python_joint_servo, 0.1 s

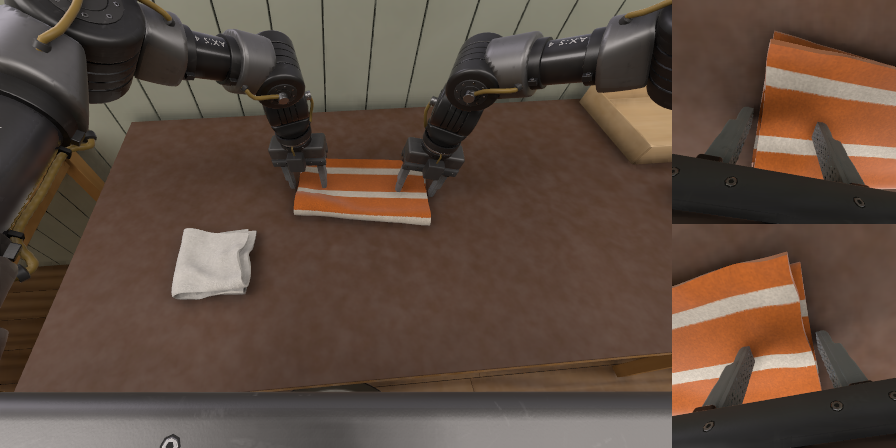R joints 101 21 -125 86 -53 14 -18, 582 -180 24, 1 13 -99, -8 -99 -13, 66. L joints 100 2 -129 72 -48 24 -19, 601 64 23, -2 -13 -99, -8 -99 13, 63. Torso joints 680. Base. Head 0 56. Camera 122 0 563, 56 0 -83, 0 -100 0
right.servo_j([1.756, 0.362, -2.174, 1.510, -0.919, 0.247, -0.309])
right.gripper.move(0.066)
left.servo_j([1.752, 0.040, -2.252, 1.265, -0.839, 0.413, -0.327])
left.gripper.move(0.063)
torso.move(0.680)
base.move(0.000, 0.000, 0.000)
head.move(-0.001, 0.979)

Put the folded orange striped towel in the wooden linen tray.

right.servo_j([1.740, 0.358, -2.177, 1.496, -0.912, 0.242, -0.317])
right.gripper.move(0.064)
left.servo_j([1.740, 0.042, -2.254, 1.263, -0.830, 0.397, -0.329])
base.move(0.000, 0.000, -0.001)
